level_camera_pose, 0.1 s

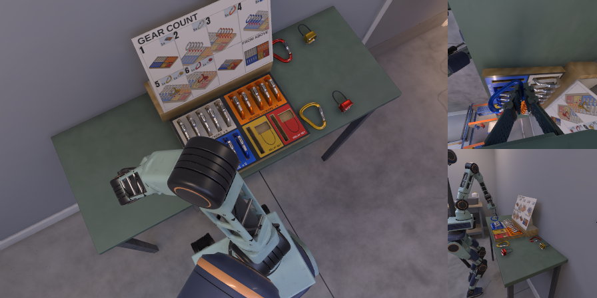R -126 1044 314, 38 79 48, -75 -4 66, 8. Base. Camera 1143, 0 95 32, 100 0 0
R469761328538579548425496566008 B500500500

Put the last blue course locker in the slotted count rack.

R472760332543573554443475579000
